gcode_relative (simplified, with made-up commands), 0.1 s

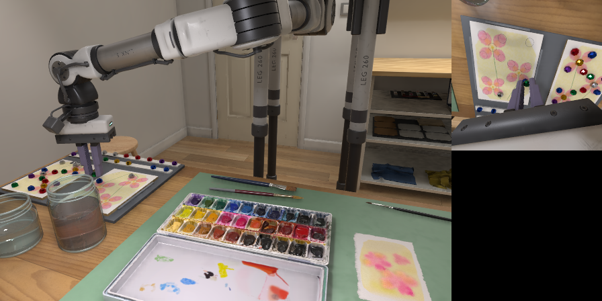R 639 -432 47, -1 0 -100, 28 -96 0, 13. Base. Camera 1180 48 350, -88 -28 -37, -29 96 -3

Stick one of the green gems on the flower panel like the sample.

G91 G1 X8.4 Y9.1 Z-2.4 A0.0 B0.0 C0.0 S0.0
